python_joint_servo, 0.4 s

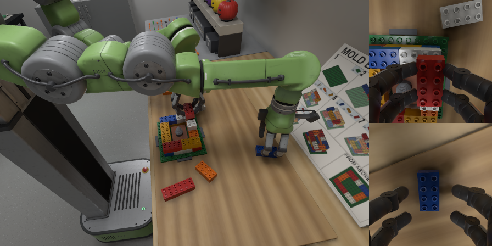R joints 2 55 20 11 147 105 -110, 694 -223 868, 0 0 -100, -27 -96 0, 50, tips 18 -33 147, 18 33 147, -18 33 146, -18 -33 147. L joints -33 -2 66 49 120 148 -23, 465 -52 902, 0 0 -100, 100 6 0, 25, tips 18 20 145, 18 -21 145, -18 -21 145, -18 20 145. Torso joints 695. Base. Camera 439 -561 1356, 1 70 -72, 99 -10 -9
right.servo_j([0.042, 0.958, 0.356, 0.198, 2.569, 1.828, -1.911])
right.gripper.move(0.050)
right.move_thumb(0.018, -0.033, 0.147)
right.move_index(0.018, 0.033, 0.147)
right.move_middle(-0.018, 0.033, 0.146)
right.move_ring(-0.018, -0.033, 0.147)
left.servo_j([-0.578, -0.037, 1.152, 0.849, 2.095, 2.577, -0.404])
left.gripper.move(0.025)
left.move_thumb(0.018, 0.020, 0.145)
left.move_index(0.018, -0.021, 0.145)
left.move_middle(-0.018, -0.021, 0.145)
left.move_ring(-0.018, 0.020, 0.145)
torso.move(0.695)
base.move(0.000, 0.000, 0.000)

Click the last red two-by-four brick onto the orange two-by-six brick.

right.servo_j([0.042, 0.956, 0.358, 0.198, 2.568, 1.829, -1.912])
right.move_middle(-0.018, 0.032, 0.147)
left.servo_j([-0.577, -0.020, 1.068, 0.880, 2.145, 2.517, -0.356])
left.gripper.move(0.010)
left.move_thumb(0.018, -0.011, 0.129)
left.move_index(0.018, 0.023, 0.118)
left.move_middle(-0.018, 0.023, 0.119)
left.move_ring(-0.018, -0.024, 0.118)
